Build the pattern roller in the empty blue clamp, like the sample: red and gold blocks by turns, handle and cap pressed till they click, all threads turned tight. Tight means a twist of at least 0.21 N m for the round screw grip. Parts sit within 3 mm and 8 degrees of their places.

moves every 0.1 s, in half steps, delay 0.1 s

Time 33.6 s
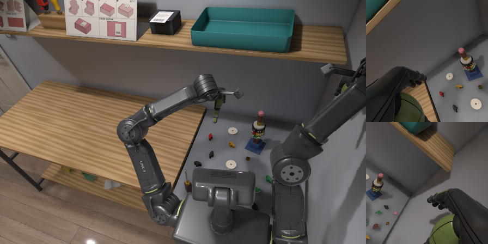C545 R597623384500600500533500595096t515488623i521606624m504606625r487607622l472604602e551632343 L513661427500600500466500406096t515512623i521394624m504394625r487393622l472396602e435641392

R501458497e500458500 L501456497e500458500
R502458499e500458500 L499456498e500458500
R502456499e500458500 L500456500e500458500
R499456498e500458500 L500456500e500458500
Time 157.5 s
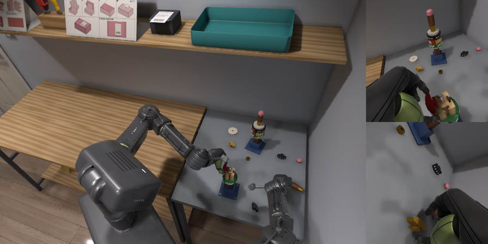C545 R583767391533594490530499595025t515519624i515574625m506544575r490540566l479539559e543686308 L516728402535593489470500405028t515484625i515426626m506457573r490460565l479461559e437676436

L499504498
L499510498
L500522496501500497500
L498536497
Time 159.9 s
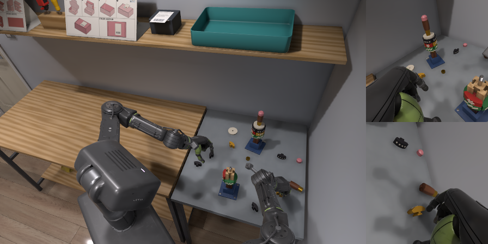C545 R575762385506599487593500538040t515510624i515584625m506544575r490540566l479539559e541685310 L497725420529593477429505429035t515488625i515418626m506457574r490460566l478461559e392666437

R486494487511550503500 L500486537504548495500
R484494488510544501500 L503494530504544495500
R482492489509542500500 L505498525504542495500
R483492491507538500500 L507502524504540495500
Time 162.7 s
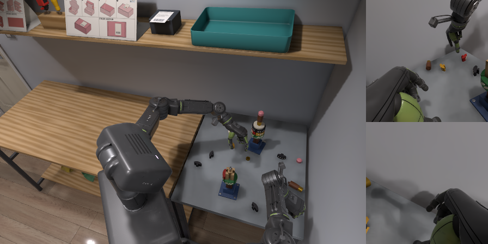C545 R584759365500600500589501454040t515510624i515584625m506544575r490540566l479539559e541688305 L537740435501592462409517538035t515488625i515418626m506457574r490460566l478461559e445679453

hold
hold
hold
hold
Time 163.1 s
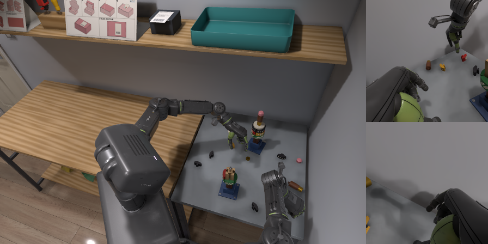C545 R584760366499600500589501454040t515510624i515584625m506544575r490540566l479539559e541688306 L538741436500592461409516538035t515488625i515418626m506457574r490460566l478461559e445680453

hold
R495498496502504499500 L497498499t500499500i500501500
R487498494503520498500 L499508510504494500500t500495500i500505500
R473500490507540496500 L497518523511484499500
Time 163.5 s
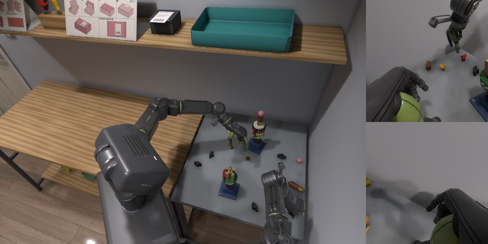C545 R583760365500600501587501451040t515510624i515584625m506544575r490540566l479539559e540688306 L537741436501592462409516538035t515488625i515419626m506457574r490460566l478461559e445680453

R463502487511560491500 L493532541523468500500t500496500i500505500
R459504484511572487500 L490540552532456500500t500500499i500502500
R467508487509562488500 L493532543530460499500t500490498i501512498m500500499r500500499l500500499
R479510491506546490500 L496522530523470500500t500497500i500502500m499500500r500500501l501500500
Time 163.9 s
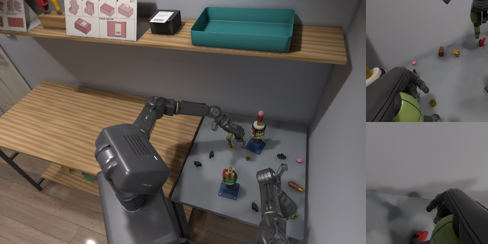C545 R576761363509599507557500418040t515510624i515584625m506544575r490540566l479539559e536693310 L536749446508598480402511516027t515483624i515425626m506457574r490460566l478461559e439676455

R487512494503538494500e477506529 L500518523521474504500t501491499i501509498m500500499r500499499l501500499
R485512495503536494500e478504531 L499518522519474505500t500503501i500495501m500500501r500500501l500500501
R487510494503532494500 L496518521519472505500i499496500
R488512495501524495500 L496518521519472505500
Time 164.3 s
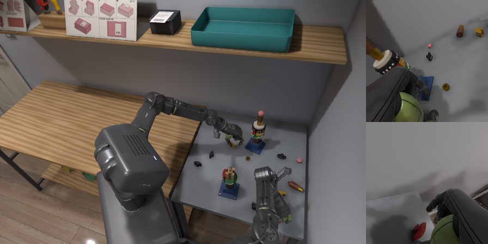C545 R574764362516599506532501405040t515510624i515584625m506544575r490540566l479539559e532695315 L536754453507600497400507498020t515478624i516429625m506457574r490460566l479461559e441672455

R492512498501516495500 L496518521520472507500
R492514498501514497500 L498520524520470507500i500499500e518516495
R494512497501514497500 L500524528524466509500
L500536537528456516500
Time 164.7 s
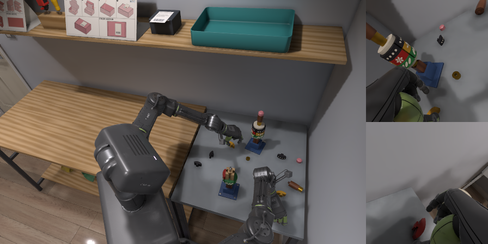C545 R572767362519598504519501402040t515510624i515584625m506544575r490540566l479539559e529697319 L535759459501599513403504477024t515481625i515426625m506457575r490460566l478461560e445675454

R498500497 L499544538530452520500
L500538528525462516500
L500526516515478510500
L497512506
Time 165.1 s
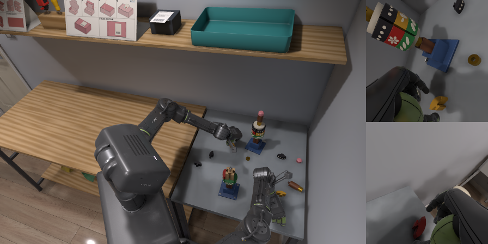C545 R572768362520598504517501401040t515510624i515584625m506544575r490540566l479539559e529697320 L535768467483594528413500450025t515481625i515426625m506457575r490460566l478461560e456682449

L496502500
hold
L499498498500498500500
hold
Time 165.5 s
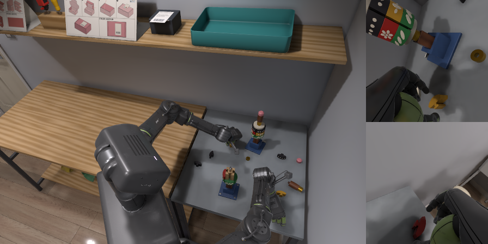C545 R572768362520598504517501401040t515510624i515584625m506544575r490540566l479539559e529697319 L534769468482594529414499449025t515481625i515426625m506457575r490460566l478461560e456682449

hold
R498506497t500502500i500498500m500500499
R498514497500502500500t500503500r500500499 L498496497
R498516497i500497500r500499500
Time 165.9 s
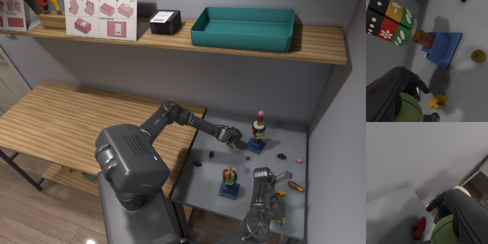C545 R572769362520598504516500401038t515511624i515583625m506544574r490540566l479539559e527698321 L535769468481594529415499448025t515481625i515426625m506457575r490460566l478461560e456682449

R498512497r500500499
Rt500499500i500499500r501500500
Rt500501500i500499500r500500499
Rr500500501
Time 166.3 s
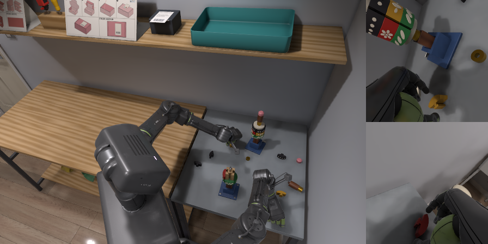C545 R572772362520598504516500401036t515512624i515581625m506544574r490540566l479539559e526698322 L535769468481594529415499448025t515481625i515426625m506457575r490460566l478461560e456682449

Rt500501500
Rt500504500i500495500
Rt500504500
Rt500504500i500495500
Rt500504500i500496500
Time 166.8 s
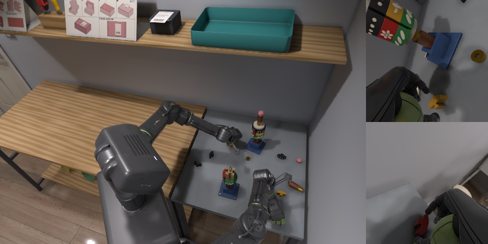C545 R572772362520598504516500401028t515516624i515576625m506544574r490540567l479539559e526698322 L535769468481594529415499448025t515481625i515426625m506457575r490460566l478461560e456682449

Rt500504500i500496500
Rt500501500i500499500r500500499
R496494498500498500500m500500499
R490480503500490500500r500500498l500500499
R484464509502478499500
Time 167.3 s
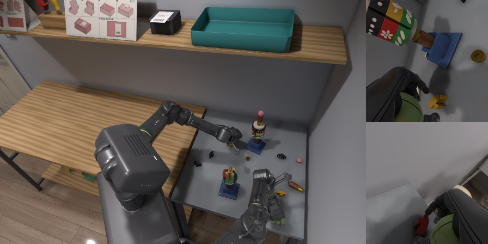C545 R571770363520598504519500402028t515517625i515575625m506544573r490540565l479539559e527698320 L535769468481594529415499448025t515481625i515426625m506457575r490460566l478461560e456682449

R476450518502460499500t500502500i500498500m500500499
R466442524500442500500e540476457
R461436532500428500500e540466461
R456436536500422500500e537460465
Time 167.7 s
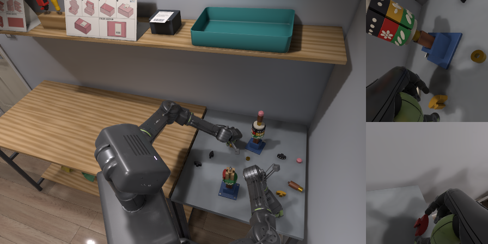C545 R565758368518598512556500417028t515517625i515575625m506544572r490540565l479539558e536693310 L535769468481594529415499448025t515481625i515426625m506457575r490460566l478461560e456682449

R452438541500418500500e532460468
R452440541498416501500e528456472
R454440540500416500500e526454473
R456442539501416502500e525452472
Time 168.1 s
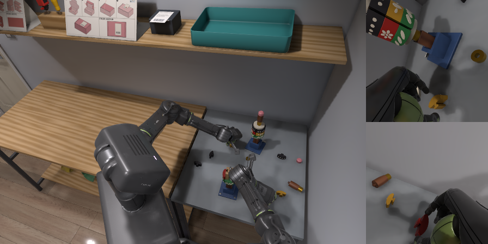C545 R555745378508598520594500466028t515517625i515575625m506544572r490540565l479539558e543684303 L535769468481594529415499448025t515481625i515426625m506457575r490460566l478461560e456682449

R456446539501416502500e523452471
R456448539500416500500
R456448539500416500500
R457450538500416500500e512462477
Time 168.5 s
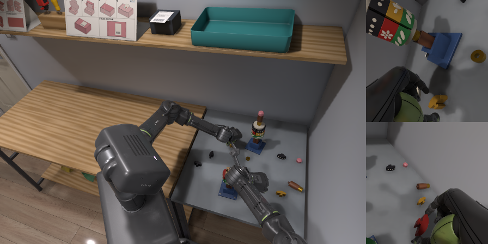C545 R545734387495598520596500528028t515517625i515575625m506544572r490540565l479539558e547674298 L535769468481594529415499448025t515481625i515426625m506457575r490460566l478461560e456682449

R458454535501416502500e510462481
R460456534501416502500e506466487
R462460534501416502500e503470494
R462466531503416501500e500474507
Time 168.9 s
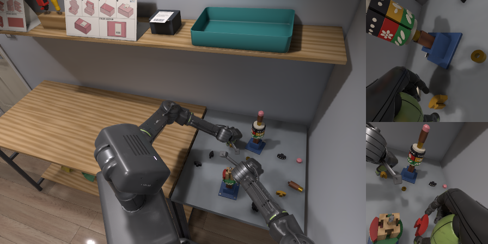C545 R534724395483598511554500584028t515517625i515575625m506544572r490540565l479539558e549666295 L535768467481594529415499448025t515481625i515426625m506457575r490460566l478461560e457682449

R467478526503430501500e497484515
R473494518501454502500
R482500508500474500500
hold
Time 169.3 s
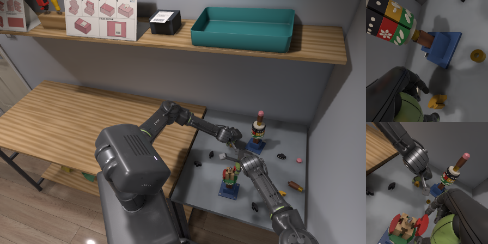C545 R530723399480598506527499596028t515517625i515575625m506544572r490540565l479539558e548664298 L535769468481594529415499448025t515481625i515426625m506457575r490460566l478461560e456682449

hold
hold
hold
hold
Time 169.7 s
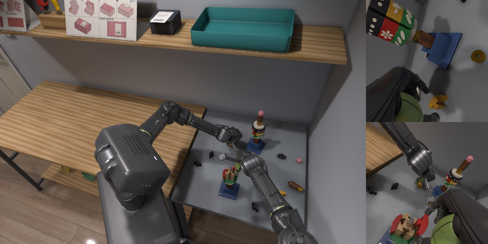C545 R530723399480598506526499597028t515517625i515575625m506544572r490540565l479539558e548665298 L535769468481594529415499448025t515481625i515426625m506457575r490460566l478461560e456682449

R499506498501500502500
R501514497502498503500
R502512496
R501506497
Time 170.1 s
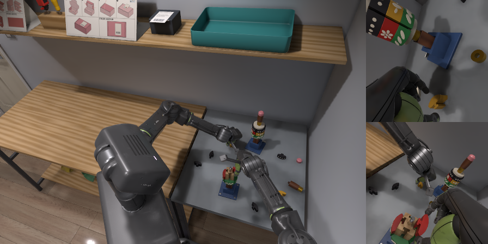C545 R530725399479597507525499597028t515517625i515575625m506544572r490540565l479539558e548667297 L535769468481594529415499448025t515481625i515426625m506457575r490460566l478461560e456682449

R499504498
R498504497
R498502497
hold
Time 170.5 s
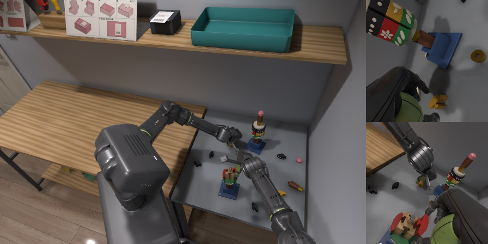C545 R530726399479597507525499597028t515517625i515575625m506544572r490540565l479539558e548668297 L535769468481594529415499448025t515481625i515426625m506457575r490460566l478461560e456682449

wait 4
R498500497
R498504497
R498506497
R499510498
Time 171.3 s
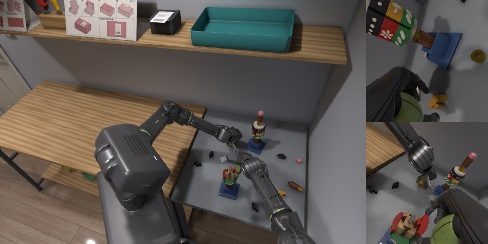C545 R530728399479597507525499597028t515517625i515575625m506544572r490540565l479539558e548668297 L535769468481594529415499448025t515481625i515426625m506457575r490460566l478461560e456682449

R499522498
R498536497
R498542497500502500500
R498538497e496518505
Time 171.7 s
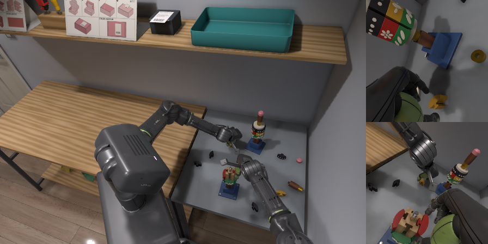C545 R530734399479597506525499597028t515517625i515575625m506544572r490540565l479539558e547673298 L535769468481594529415499448025t515481625i515426625m506457575r490460566l478461560e456682449

R499522498
hold
hold
hold
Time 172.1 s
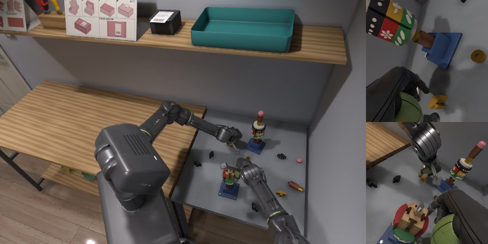C545 R530738399479597507526499597028t515517625i515575625m506544572r490540565l479539558e547674298 L535769468481594529415499448025t515481625i515426625m506457575r490460566l478461560e456682449

hold
L499510498t500498500i500501500m500500499r500500499l501500499
L499520498500502500500
L499520498t500498500
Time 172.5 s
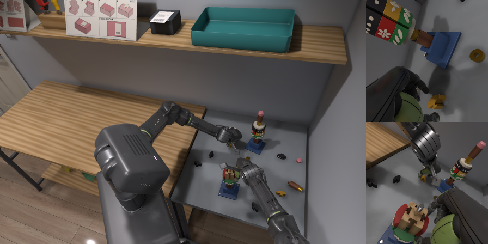C545 R530738399479597507526499597028t515517625i515575625m506544572r490540565l479539558e547674298 L535771468481594529414499448023t515480625i515426625m506457574r490460566l479461559e457684448

L501512497t500498500i500501500m500500499
R498498497 Lm500499500
L498498497i500501500m500500499
Lt500498500m500500501
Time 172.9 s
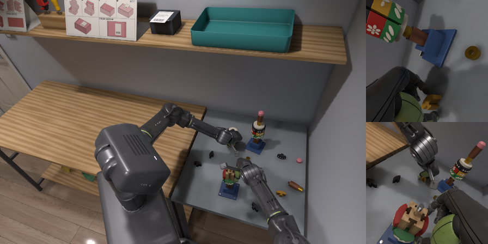C545 R530738399479597507526499597028t515517625i515575625m506544572r490540565l479539558e547674298 L535773468482594529414499449021t515478625i515427625m506456573r490460566l479461559e458685448

Li500501500m500501500
Rt499501500i500499500 L499498498t500495500i500504500m500500501r500500501l500500501
Rt500501500 Lt500495500
Rt500499500i500501500 Lt500495500i500504500
Rt500497500i500503500 Lt500495500i500504500
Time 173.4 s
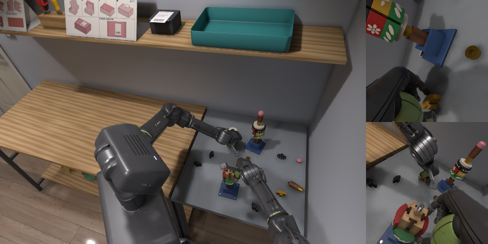C545 R530738399479597507526499597028t515517625i515575626m506544572r490540565l479539558e547674298 L535773468482594529414499449014t516473625i515431625m506457574r490460566l479461560e458685448

Rt500494500i500506500 Lt499495500i499504500
Rt500496500 Lt499496500i499504500
Rm500500501r500500501l500500501 Lt500499500i500501500
Lt501495498i501505498m500500499r500499499l500500499
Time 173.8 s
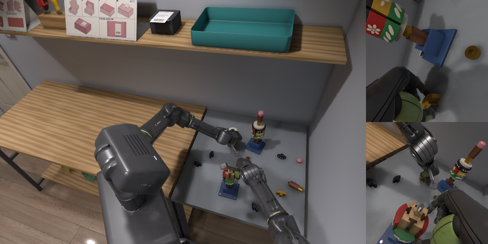C545 R530738399479597507526499597036t515512625i515581625m506544572r490540565l479539558e547674298 L535773468482594529414499449009t515469625i515434626m506457574r490460566l479461560e458685448

Rm500500502r500500501 Lt501491497i502509497m500500497r500500497l500500497
Li501508498
Lm500500497r500500497l501500497
Lm500500497r500500497
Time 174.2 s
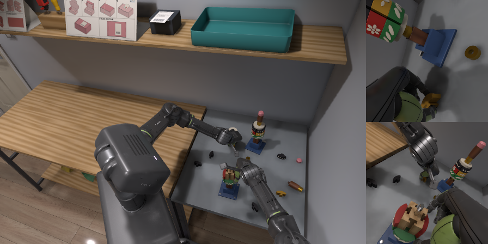C545 R530738399479597507526499597036t515512625i515581625m506544574r490540566l478539559e547674298 L535773468482594529414499449007t515468624i515434625m506456571r490460563l479461557e458685448

Lt500493498m500500497r500500497l501499498
Lm500500497r500500497l500500498
hold
Lt501493498m500500497r500499497l500500498
hold
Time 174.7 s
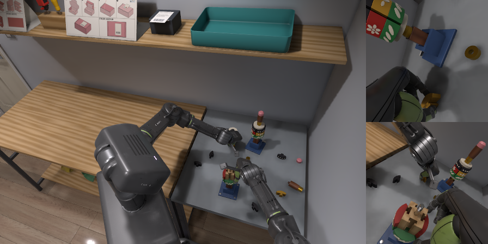C545 R530738399479597507526499597036t515512625i515581625m506544574r490540566l478539559e547674298 L535773468482594529414499449007t515468624i515434625m507456567r491460559l479460554e458685448

Lm500500497l500499498
Lm500499498r499499498
hold
R501496497 L497494495
R508488493 L491482484500504500500m500499499r500498499l500499499
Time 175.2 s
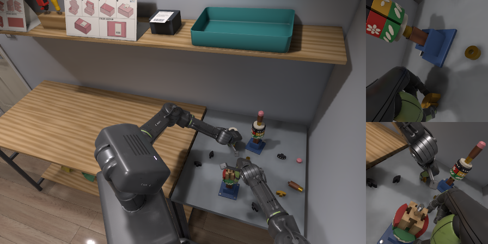C545 R530738399479597507526499597036t515512625i515581625m506544574r490540566l478539559e547674298 L535773468482594529414499449008t515468624i515434625m507456564r490459557l478459552e457685448

R520478486 L482470469502510499500
R538468478 L465466439502534499500
R554462474 L448470412501558502500e433470527
R562464471 L432480398501570502500e424470525
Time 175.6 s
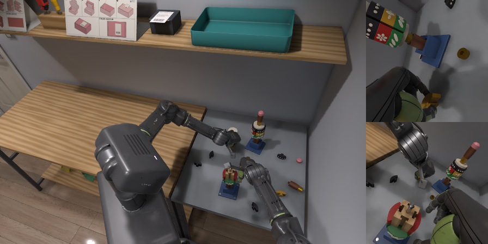C545 R536733396479597507526499597036t515512625i515581625m506544574r490540566l478539559e549671294 L530768458487594532406500465008t516468624i515434625m507455563r490457556l478458551e447680453

R562470471 L425488393498576501500e423474519
R549482477 L418496393498580501500
R532490484 L415498396498580501500
R514496492 L411504401498580501500
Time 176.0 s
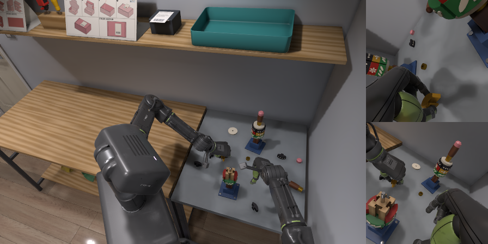C545 R548728391479597507526499597036t515512625i515581625m506544574r490540566l478539559e550670289 L514766436506594534402499520008t516468624i515434625m507455563r490457556l478458551e430675455

R504498495 L409506405498578501500
L409512414500572500500
L419518422500562500500
L441522441498538501500
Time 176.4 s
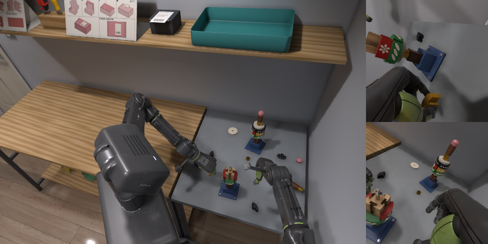C545 R549728391479597507526499597036t515512625i515581625m506544574r490540566l478539559e550670289 L496767417523594526427499568008t516468624i515434625m507455563r490457556l478458551e420673455

L466522462
R499498498 L485516481
hold
hold
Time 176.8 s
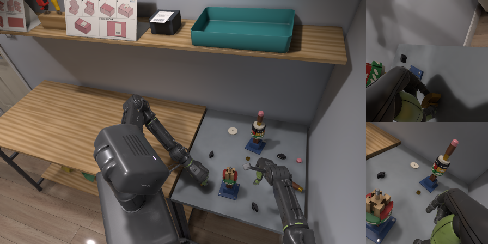C545 R550728391479597507526499597036t515512625i515581625m506544574r490540566l478539559e550670289 L490771410525594522435499576008t516468624i515434625m507455563r490457556l478458551e419675455

L499498498
L499500498
L498506497501500497500
L498510497
L496506498501500497500
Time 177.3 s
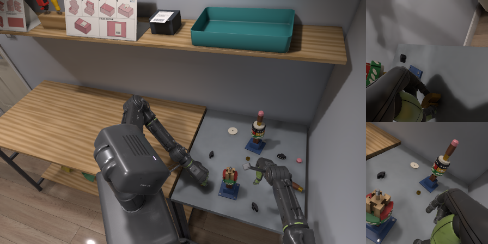C545 R550728391479597507526499597036t515512625i515581625m506544574r490540566l478539559e550670289 L490772410526594522435500576008t516468624i515434625m507455563r490457556l478458551e419676455

hold
hold
hold
Rt500498500i500503500 L499498498500502500500t500497499i501504499
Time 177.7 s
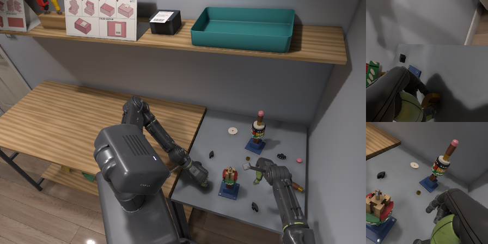C545 R549728391479597507526499597036t515512625i515581625m506544574r490540566l478539559e550670289 L490773410527594523435501576008t516468624i515434625m507455563r490457556l478458551e419677454

Lt500501500i500501500
Lt500502500i500498500
R495496496 L501494497t500504500i500495500
R484492488 L508478498498494501500t500509500i500492500m500501503r500501502l500501501
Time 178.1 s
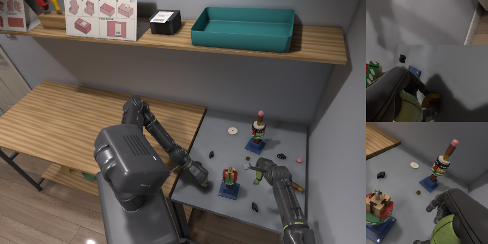C545 R549728391479597507526499597039t514510625i515584625m506544574r490540566l478539559e550670289 L490773410527594522436501577012t515471624i515432625m507455563r490457556l478458551e419676455

R467488479 L516464504497484502500i500495500m500501506r500503503l501503503
R444492463 L533456521491458505500i500499500r500502506l501502505e502484503
R421502451e504484463 L547454538483432507500i500501500m500500506r500501504l500501503e506490503
R408518444 L554460550478418506500m500500505l500500502e508498502
